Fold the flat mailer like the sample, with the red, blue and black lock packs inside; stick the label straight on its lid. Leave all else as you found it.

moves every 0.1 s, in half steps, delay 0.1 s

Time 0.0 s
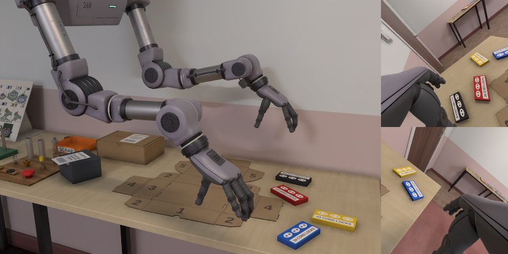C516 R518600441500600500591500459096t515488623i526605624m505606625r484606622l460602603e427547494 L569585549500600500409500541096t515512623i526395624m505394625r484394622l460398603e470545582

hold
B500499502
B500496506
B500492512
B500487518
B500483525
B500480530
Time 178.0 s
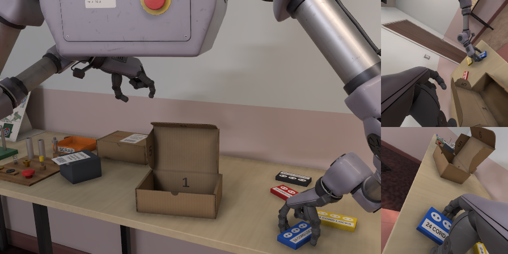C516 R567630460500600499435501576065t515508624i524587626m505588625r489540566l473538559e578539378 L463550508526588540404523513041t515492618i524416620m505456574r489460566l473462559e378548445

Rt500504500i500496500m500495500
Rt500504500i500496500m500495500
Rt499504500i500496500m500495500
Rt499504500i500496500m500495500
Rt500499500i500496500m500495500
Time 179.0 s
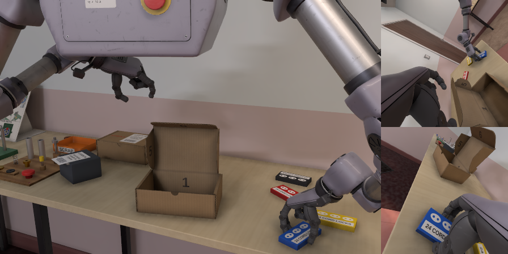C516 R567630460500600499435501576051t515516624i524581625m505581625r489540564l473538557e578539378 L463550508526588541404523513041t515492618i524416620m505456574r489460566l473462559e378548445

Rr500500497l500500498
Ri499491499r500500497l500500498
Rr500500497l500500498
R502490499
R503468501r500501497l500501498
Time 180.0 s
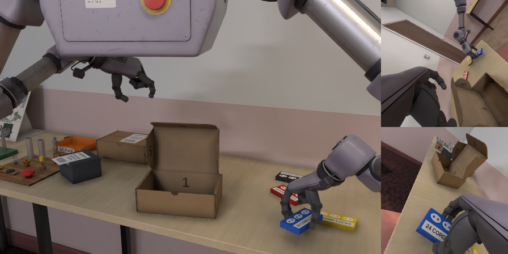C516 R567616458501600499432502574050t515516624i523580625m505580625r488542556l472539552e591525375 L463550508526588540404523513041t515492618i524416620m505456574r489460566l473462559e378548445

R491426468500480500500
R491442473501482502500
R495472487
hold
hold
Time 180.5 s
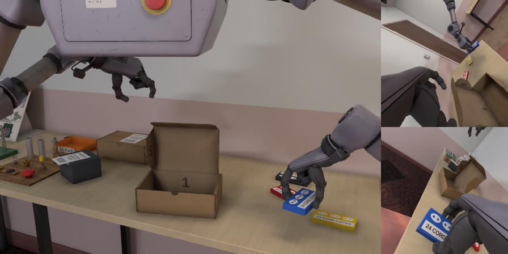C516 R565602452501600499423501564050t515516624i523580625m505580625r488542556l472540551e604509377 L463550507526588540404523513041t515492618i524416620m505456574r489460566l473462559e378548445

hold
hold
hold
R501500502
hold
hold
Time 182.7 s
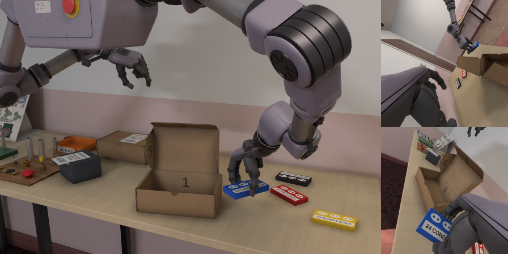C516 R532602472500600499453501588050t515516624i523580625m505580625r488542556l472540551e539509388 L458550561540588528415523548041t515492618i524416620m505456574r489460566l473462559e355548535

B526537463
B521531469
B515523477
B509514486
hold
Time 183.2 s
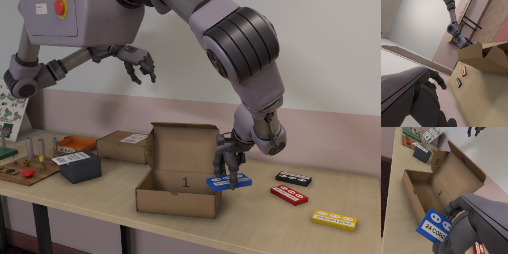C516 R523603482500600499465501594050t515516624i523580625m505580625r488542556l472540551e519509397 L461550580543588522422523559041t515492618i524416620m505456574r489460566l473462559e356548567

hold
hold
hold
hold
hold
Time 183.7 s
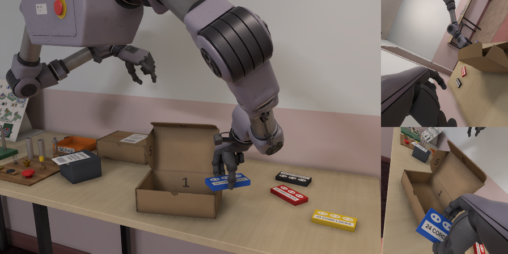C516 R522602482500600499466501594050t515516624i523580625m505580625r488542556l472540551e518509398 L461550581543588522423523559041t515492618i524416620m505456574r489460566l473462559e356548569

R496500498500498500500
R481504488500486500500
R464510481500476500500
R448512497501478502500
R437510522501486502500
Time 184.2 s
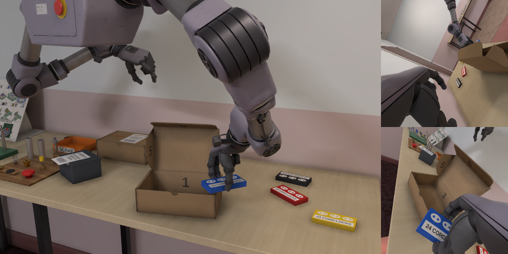C516 R517604480500600499456501590050t515516624i523580625m505580625r488542556l472540551e513512397 L461550581543588522423523559041t515492618i524416620m505456574r489460566l473462559e356548569

R429506545
R425506558500498500500
R431506569
R439508578
R453514579
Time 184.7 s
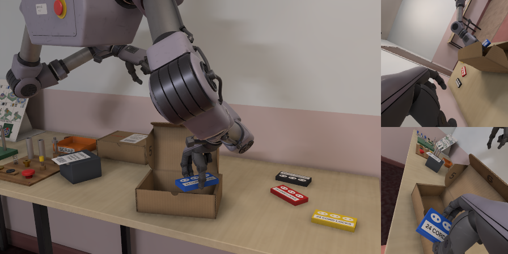C516 R500606492500600500451500587050t515516624i523580625m505580625r488542556l472540551e494529401 L461550580543588522423523559041t515492618i524416620m505456574r489460566l473462559e356548569

R464524575
R478548554
R486568528
R493574508
R497568499
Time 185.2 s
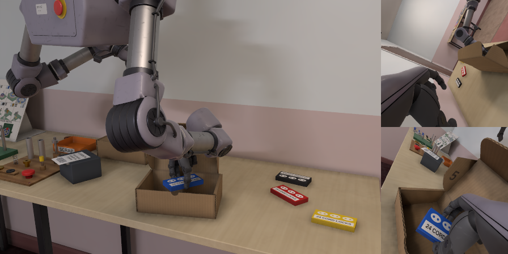C516 R491618508500600500451500587050t515516624i523580625m505580625r488542556l472540551e472549421 L461550581543588522423523559041t515492618i524416620m505456574r489460566l473462559e356548569

R501554497
R501538497
R502520499
hold
hold
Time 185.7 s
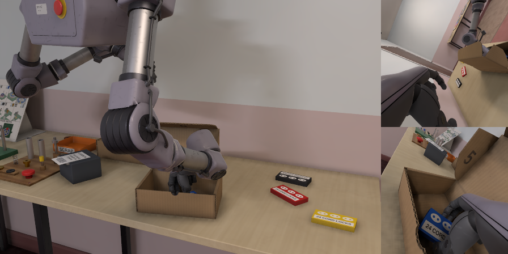C516 R491629508500600500451500587050t515516624i523580625m505580625r488542556l472540551e471551425 L461550581543588522423523559041t515492618i524416620m505456574r489460566l473462559e356548569

hold
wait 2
Rt501508499i500496500m500496499
R500498500t499500500i500499500m500499500
Rt500499500i500501500m500501500
hold
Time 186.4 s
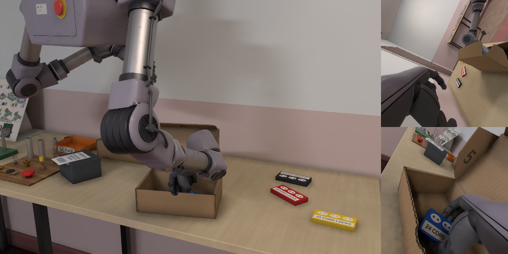C516 R491629508500600500452500587053t514513625i524581625m505581625r488542556l472540551e471551425 L461550581543588522423523559041t515492618i524416620m505456574r489460566l473462559e356548569

Rt501500500i500501500m500501500
Ri500501500m500501500
Rt500495500i500505500m500505500
Rt500490500i501508500m500508500r500499505l500499504
Rt500489500i501510500m500510500r500498506
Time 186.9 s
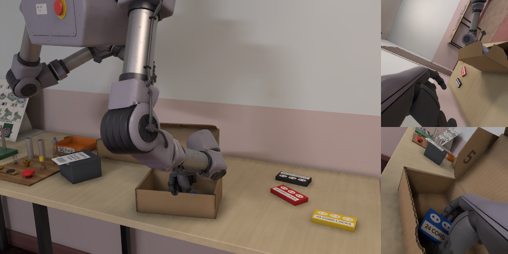C516 R491629508500600500452500587060t515510625i524585626m505585625r488542556l472539551e471551425 L461550581543588522423523559041t515492618i524416620m505456574r489460566l473462559e356548569

Rr500498506l500499505
Ri500503500m500503500r500499505l500499505
Rr500500504
hold
R500498500l500500501
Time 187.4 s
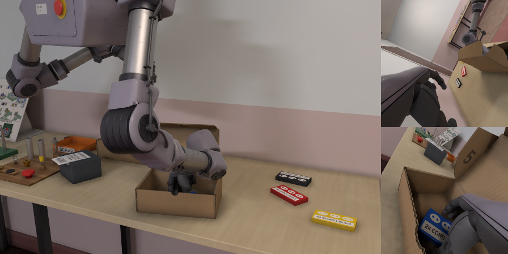C516 R491629508500600500452500587077t515501625i525593626m505593626r489540565l473538559e471551425 L461550581543588522423523559041t515492618i524416620m505456574r489460566l473462559e356548569

R500494500
R500486500
R501466502
R502438503
R505420497
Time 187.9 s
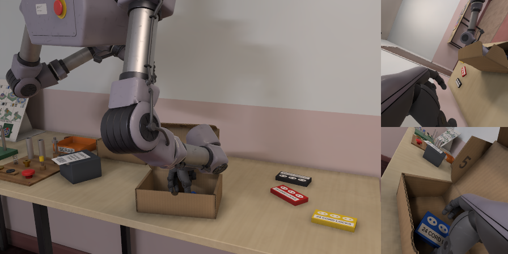C516 R491621508500600500452500587077t515501625i525593626m505593626r489540566l473538559e472549422 L461550581543588522423523559041t515492618i524416620m505456574r489460566l473462559e356548569

R507418484
R518432462
R530460435
R543478418
R557488415
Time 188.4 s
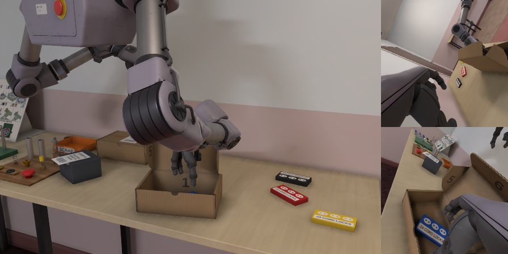C516 R497606496500600500451500587077t515501625i525593626m505593626r489540566l473538559e490534405 L461550581543588522423523559041t515492618i524416620m505456574r489460566l473462559e356548569

R570492421
R579494432
R582496449499506498500
R582502474499514498500
R577506507502522499500
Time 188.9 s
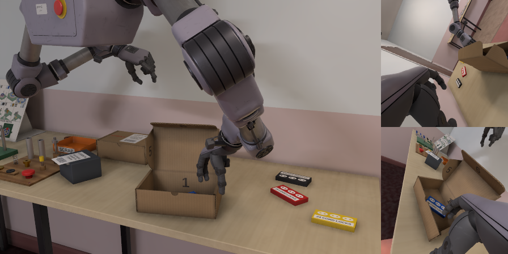C516 R518604480499600499456500590077t515501625i525593626m505593626r489540566l473538559e513513397 L462550580543587522423523559041t515492618i524416620m505456574r489460566l473462559e356548569

R574508537502532499500
R570510555499536498500
R570510564499538498500
R572510567499538498500
R577510571500538500500
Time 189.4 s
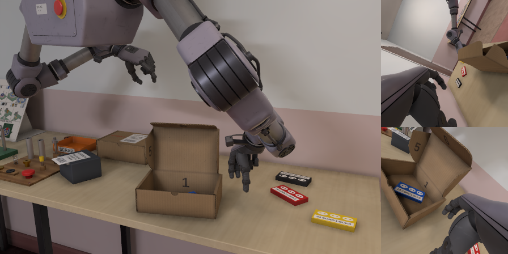C516 R538607494500600499487501599077t515501625i525593626m505593626r489540566l473538559e514526406 L461550581543588522423523559041t515492618i524416620m505456574r489460566l473462559e356548569

R574508573502536499500
R573508576501534497500
R574508578499532498500
R573508580500532500500
R572508583502530499500
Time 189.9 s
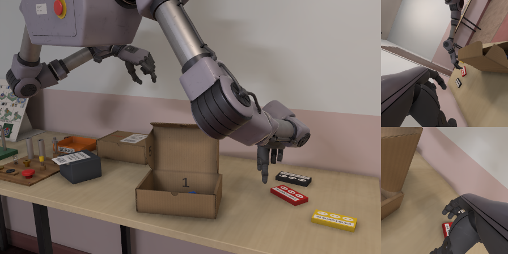C516 R558610514499600500518500598077t515501625i525593626m505593626r489540566l473538559e515543425 L461550581543588522423523559041t515492618i524416620m505456574r489460566l473462559e356548569

R569508581501528497500
R570506582499528498500
R570506582499528498500
R570506582499528498500
R569508581501526497500
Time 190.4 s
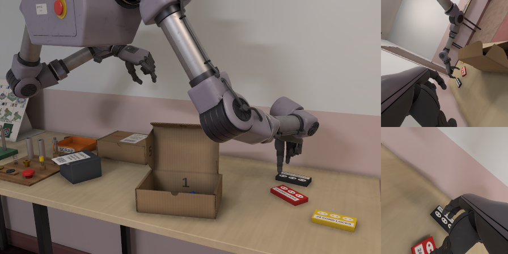C516 R577612537499600500543501590077t515501625i525593626m505593626r489540566l473538559e520551452 L461550581543588522423523559041t515492618i524416620m505456574r489460566l473462559e356548569

R559518572501522497500
R548538556499518498500
R530540536499512498500
R511522512
R502508499
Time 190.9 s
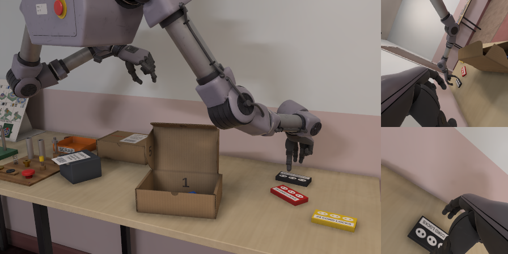C516 R587618550499600500555501583077t515501625i525593626m505593626r489540566l473538559e524550470 L461550581543588522423523559041t515492618i524416620m505456574r489460566l473462559e356548569

hold
hold
R499528498
R500554496500498500500
R498556497
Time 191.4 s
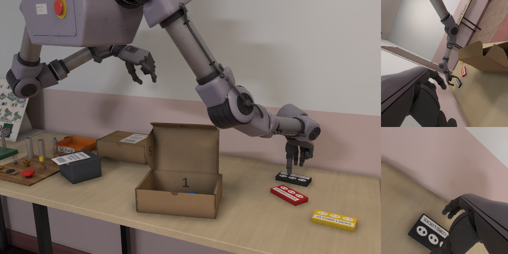C516 R587624549500600500555500584077t515501625i525593626m505593626r489540566l473538559e524551473 L461550581543588522423523559041t515492618i524416620m505456574r489460566l473462559e356548569

R500544500
R500524500
R500508500
hold
hold
Rt500501500i500499500m500499500
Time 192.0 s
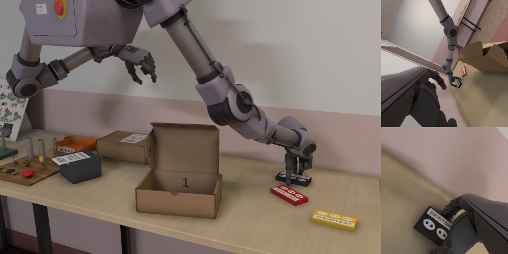C516 R587630549500600500554500584077t515501625i525593626m505593626r489540566l473538559e524550476 L461550581543588522423523559041t515492618i524416620m505456574r489460566l473462559e356548569

Rt500504500i500496500m500495500
Ri500496500
Rt500504500i500496500m500495500
Rt500504500i500496500m500495500
Rt500504500i500496500m500495500
Rt500504500i500495500m500495500
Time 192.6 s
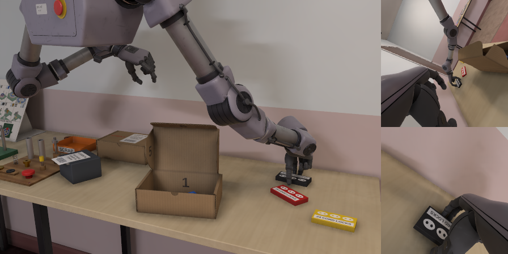C516 R587630549500600500554500584065t515507625i524587626m505585626r489540566l473538559e524550476 L461550581543588522423523559041t515492618i524416620m505456574r489460566l473462559e356548569

Rt500504500i500495500m500495500
Rt500504500i500495500m500495500
Rt500504500i500495500m500495500
Rt500504500i500495500m500494500
Rt500499500i500495500m500500499
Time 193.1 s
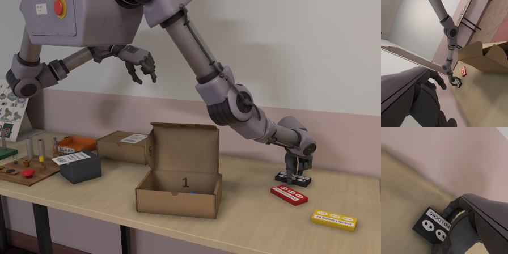C516 R587630549500600500554500584053t515511625i523579626m505579626r489540566l473538559e524550476 L461550581543588522423523559041t515492618i524416620m505456574r489460566l473462559e356548569

Rt500504500i500499500m500498499
Rt500511499i500497500m500496499r500500498l500500498
Rt501518498i500495499m500493499r500500497
Ri500493499m500492498r500500497l500500497
Rt501517498i499491499m500490498r500500497
Rr500500497l500500498
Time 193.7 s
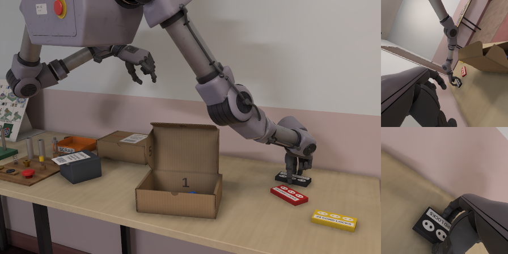C516 R587630549500600500554500584050t515513624i523578625m505578625r489540563l473538557e524550476 L461550581543588522423523559041t515492618i524416620m505456574r489460566l473462559e356548569

Rr500500497l500500498
Rr500501497l500500498
hold
R500496500r500501498l500501498
R500478500
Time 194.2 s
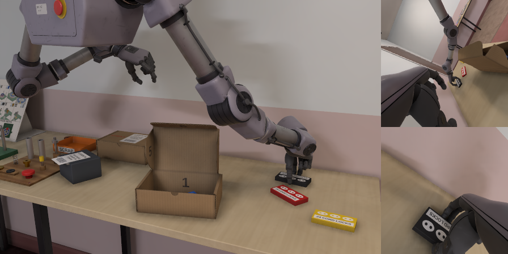C516 R587630549500600500554500584050t515513624i523577626m505577625r488541558l473538554e524550476 L461550581543588522423523559041t515492618i524416620m505456574r489460566l473462559e356548569

R500456500r500501498l500501498
R500444500
R500446500
R500466500t502517498r500501500l500501499
hold
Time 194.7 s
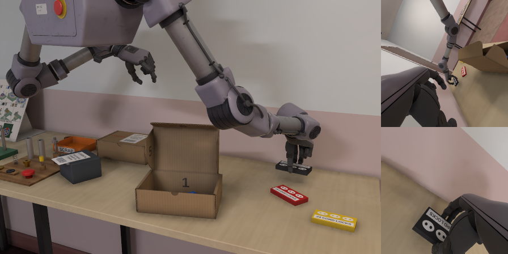C516 R587618549500600500554500584050t515513624i523577626m505577625r488543556l472539551e524551470 L461550581543588522423523559041t515492618i524416620m505456574r489460566l473462559e356548569

R500500500
hold
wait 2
B499503496
B498512484
B497525467
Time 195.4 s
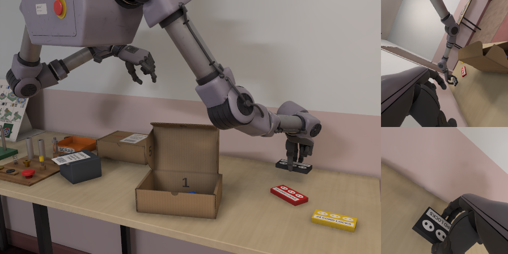C516 R587618548500600500555500583050t515513624i523577626m505577625r488543556l472540551e522551469 L462550581543588521423523560041t515492618i524416620m505456574r489460566l473462559e356548571

B496538450
B495547440
B495552434
B496553433
B496548438
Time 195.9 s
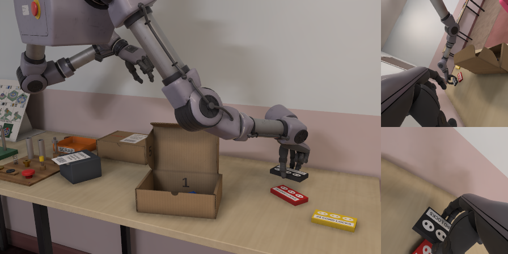C516 R576618529500600500571500571050t515513624i523577626m505577625r488543556l472540551e494551465 L460550587547588512437523574041t515492618i524416620m505456574r489460566l473462559e354548601

B496539449
B497527464
B499514481
hold
hold
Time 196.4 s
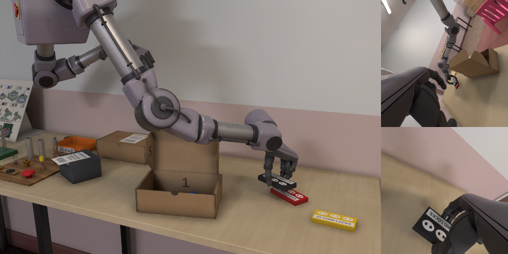C516 R566618519500600500580500560050t515513624i523577626m505577625r488543556l472540551e480551465 L459550592548588506448523582041t515492618i524416620m505456574r489460566l473462559e357548617

hold
hold
hold
hold
R472474475500492500500
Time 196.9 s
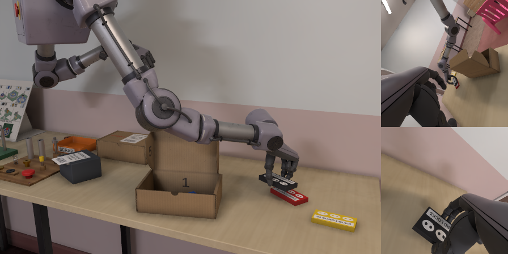C516 R567618518500600500580500560050t515513624i523577626m505577625r488543556l472540551e480551465 L460550591548588506448523582041t515492618i524416620m505456574r489460566l473462559e357548617

R443450452500484500500
R427444436500480500500
R428446437501480502500t500517498
R425450437501478502500
R421458434501478502500
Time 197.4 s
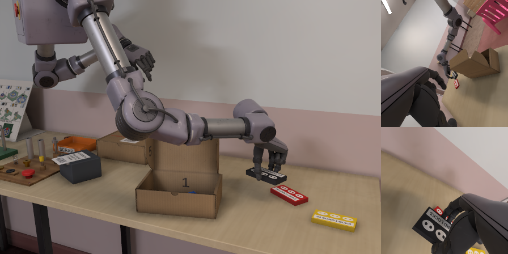C516 R551606505501600500570500571050t515513624i523577626m505577625r488543556l472540551e469547440 L460550591548588505448523582041t515492618i524416620m505456574r489460566l473462559e357548617

R419472433501478502500
R416484433501476502500
R418498432501476502500
R417508430498476501500
R416514442498478501500
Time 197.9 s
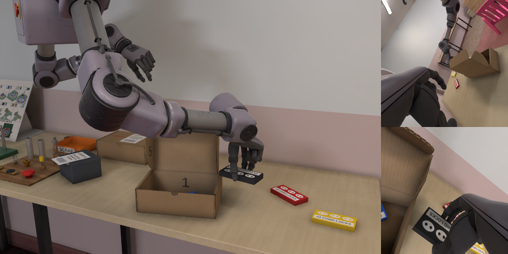C516 R532601489500600500556500583050t514513624i523577626m505577625r488543556l472540551e461533418 L460550591548588505448523582041t515492618i524416620m505456574r489460566l473462559e357548617

R417518459501482502500
R417516496501488502500
R417512531
R417510556500498500500
R424508568
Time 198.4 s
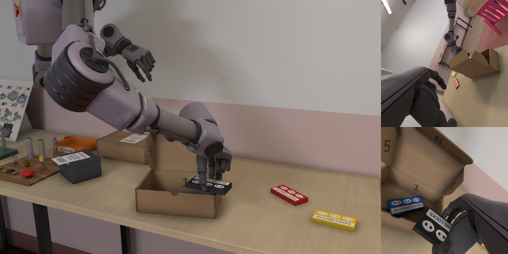C516 R507605485501600500544500590050t514513624i523577626m505577625r488543556l472540551e450525409 L460550591548588506448523582041t515492618i524416620m505456574r489460566l473462559e357548617

R433508581t502517498
R448512587
R462528579
R474546563
R485564538
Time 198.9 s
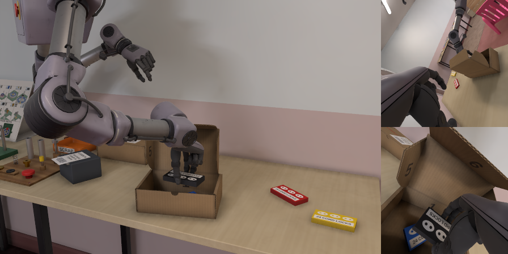C516 R493609504501600500544500590050t515513624i523577626m505577625r488543556l472540551e436541422 L460550591548588506448523582041t515492618i524416620m505456574r489460566l473462559e357548617

R495568516
R502558503
R502542499
R500524500
hold
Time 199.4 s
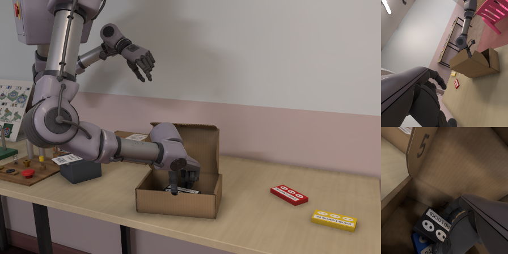C516 R491625509500600500544500590050t515513624i523577626m505577625r488543556l472540551e428551436 L460550591548588506448523582041t515492618i524416620m505456574r489460566l473462559e357548617

hold
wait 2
Rt501513498i500494499m500493498
Rt500504500i500498500m500498500
R500498500t500499500i500501500m500501500
hold
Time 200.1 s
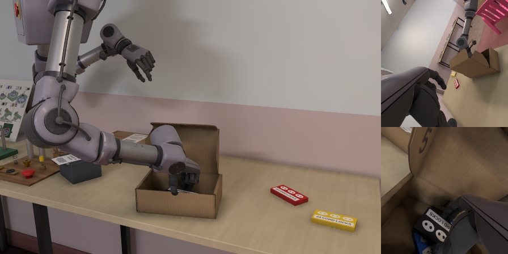C516 R491625509500600500544500590052t515511624i523578626m505578626r488543556l472540551e428551436 L460550591548588506448523582041t515492618i524416620m505456574r489460566l473462559e357548617

Ri500501500m500501500
Rt500499500i500501500m500501500
Rt500497500i500503500m500503500
Rt500494500i501507500m500507500r500499503l500499502
Rt500492500i501510500m500510500r500499505l500498505
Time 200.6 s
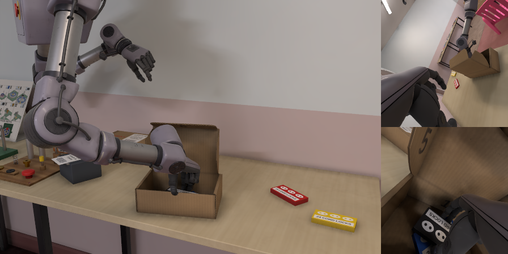C516 R491625509500600500544500590060t515508625i524583626m505582626r488543557l472540551e428550436 L460550591548588506448523582041t515492618i524416620m505456574r489460566l473462559e357548617

Rt500492500i501510500m500511500r500499505l501498505
Rt500496500r500499505l500499505
Rr500499504l500500504
Rr500499504
R500498500r500499502
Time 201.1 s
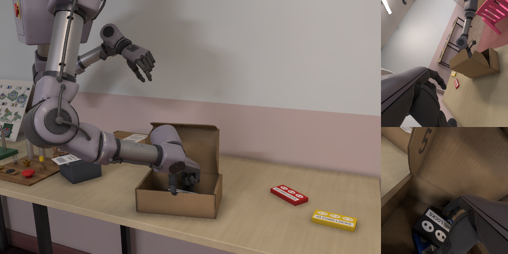C516 R491625509500600500544500590077t515501625i525592626m505593626r489541564l473538559e428550436 L460550591548588506448523582041t515492618i524416620m505456574r489460566l473462559e357548617

R500496500
R499492498
R501482497
R501456497
R502432492
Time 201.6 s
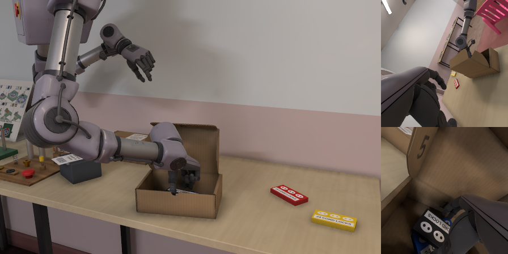C516 R491622509500600500544500590077t515501625i525592626m505593626r489540566l473538559e428550435 L460550591548588506448523582041t515492618i524416620m505456574r489460566l473462559e357548617

R509428474
R517436456
R530456435
R543478418
R558490416
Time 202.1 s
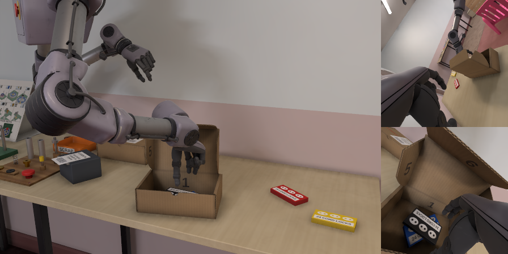C516 R497606496500600500544500590077t515501625i525592626m505593626r489540566l473538559e443532413 L460550591548588505448523582041t515492618i524416620m505456574r489460566l473462559e357548617

R570492421
R577494433
R582498446500502500500
R584502478500508500500
R585506512500516500500
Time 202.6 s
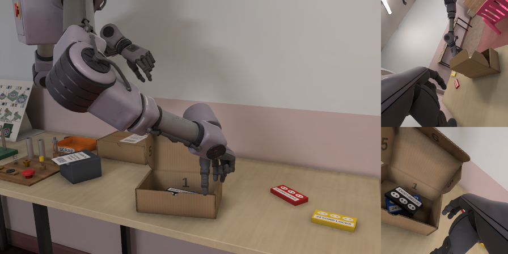C516 R518605480500600500546500589077t515501625i525592626m505593626r489540566l473538559e455525410 L460550591548588505448523582041t515492618i524416620m505456574r489460566l473462559e357548617

R585508541499522498500
R587510556499524498500
R587512564499526498500
R584512563500526500500
R585512560499526498500
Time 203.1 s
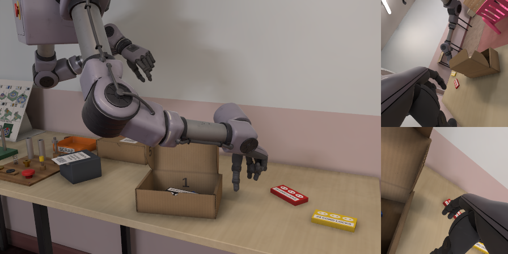C516 R539607492500600500562500578077t515501625i525592626m505593626r489540566l473538559e461540425 L460550591548588506448523582041t515492618i524416620m505456574r489460566l473462559e357548617

R587512561499526498500
R587512564499526498500
R586512562499524498500
R586512562499524498500
R581516558499524498500
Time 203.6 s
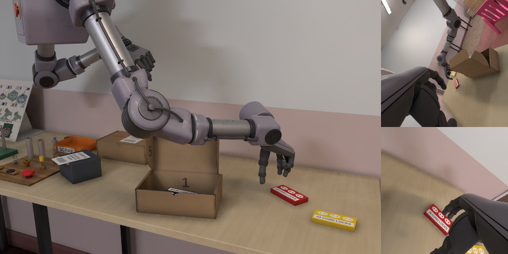C516 R565611511499600500580501560077t515501625i525592626m505593626r489540566l473538559e478550456 L460550591548588506448523582041t515492618i524416620m505456574r489460566l473462559e357548617

R568532547499520498500
R548544532499516498500
R523534517
hold
R501504497
